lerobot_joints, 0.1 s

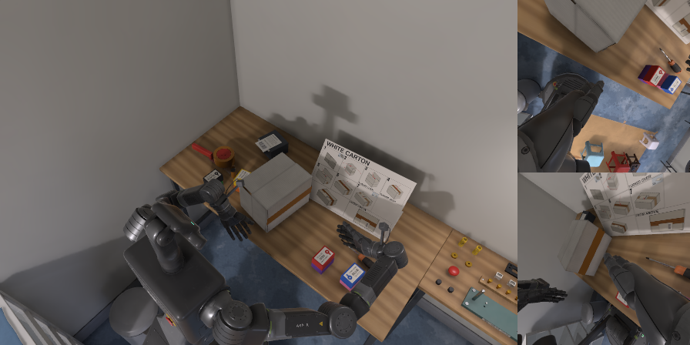R joints 63 37 -43 48 115 -100 20, 506 -224 1023, -69 69 -21, 68 51 -53, 29, tips 55 104 74, 27 143 97, 4 153 102, -17 145 97, -40 123 85. L joints 35 32 -32 137 75 -97 144, 291 20 1030, -19 -93 -32, -33 -24 91, 30, tips 55 -104 75, 27 -143 96, 5 -153 102, -18 -142 102, -40 -122 85. Torso joints 328. Base. Camera -127 -521 2273, 42 46 -78, 71 -70 -3
{"right_j1.pos": 63.2, "right_j2.pos": 36.5, "right_j3.pos": -43.4, "right_j4.pos": 48.0, "right_j5.pos": 115.4, "right_j6.pos": -100.0, "right_j7.pos": 19.9, "right_grip.pos": 31, "right_thumb_x.pos": 55.2, "right_thumb_y.pos": 103.7, "right_thumb_z.pos": 74.1, "right_index_x.pos": 26.7, "right_index_y.pos": 143.1, "right_index_z.pos": 97.3, "right_middle_x.pos": 4.3, "right_middle_y.pos": 153.2, "right_middle_z.pos": 102.2, "right_ring_x.pos": -17.2, "right_ring_y.pos": 145.4, "right_ring_z.pos": 97.4, "right_little_x.pos": -39.8, "right_little_y.pos": 122.7, "right_little_z.pos": 85.1, "left_j1.pos": 35.2, "left_j2.pos": 32.3, "left_j3.pos": -31.9, "left_j4.pos": 137.4, "left_j5.pos": 74.7, "left_j6.pos": -96.9, "left_j7.pos": 143.7, "left_grip.pos": 31, "left_thumb_x.pos": 55.0, "left_thumb_y.pos": -103.7, "left_thumb_z.pos": 74.7, "left_index_x.pos": 26.8, "left_index_y.pos": -143.4, "left_index_z.pos": 96.5, "left_middle_x.pos": 4.5, "left_middle_y.pos": -153.2, "left_middle_z.pos": 102.0, "left_ring_x.pos": -17.6, "left_ring_y.pos": -141.8, "left_ring_z.pos": 101.5, "left_little_x.pos": -39.8, "left_little_y.pos": -122.3, "left_little_z.pos": 85.0, "t1.pos": 328.4, "forward.pos": 0.0, "left.pos": 0.0, "turn_left.pos": 0.0}

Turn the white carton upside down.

{"right_j1.pos": 63.4, "right_j2.pos": 36.3, "right_j3.pos": -43.5, "right_j4.pos": 47.3, "right_j5.pos": 115.3, "right_j6.pos": -100.1, "right_j7.pos": 19.6, "right_grip.pos": 31, "right_thumb_x.pos": 55.2, "right_thumb_y.pos": 103.6, "right_thumb_z.pos": 74.2, "right_index_x.pos": 26.8, "right_index_y.pos": 143.2, "right_index_z.pos": 97.2, "right_middle_x.pos": 4.3, "right_middle_y.pos": 153.0, "right_middle_z.pos": 102.3, "right_ring_x.pos": -17.2, "right_ring_y.pos": 145.3, "right_ring_z.pos": 97.4, "right_little_x.pos": -39.9, "right_little_y.pos": 122.7, "right_little_z.pos": 85.1, "left_j1.pos": 35.3, "left_j2.pos": 32.2, "left_j3.pos": -31.9, "left_j4.pos": 137.1, "left_j5.pos": 74.7, "left_j6.pos": -96.9, "left_j7.pos": 143.6, "left_grip.pos": 31, "left_thumb_x.pos": 55.0, "left_thumb_y.pos": -103.7, "left_thumb_z.pos": 74.7, "left_index_x.pos": 26.8, "left_index_y.pos": -143.4, "left_index_z.pos": 96.4, "left_middle_x.pos": 4.3, "left_middle_y.pos": -153.1, "left_middle_z.pos": 102.3, "left_ring_x.pos": -17.2, "left_ring_y.pos": -144.4, "left_ring_z.pos": 97.9, "left_little_x.pos": -39.7, "left_little_y.pos": -123.0, "left_little_z.pos": 84.4, "t1.pos": 328.4, "forward.pos": 4.8, "left.pos": -2.4, "turn_left.pos": 1.0}
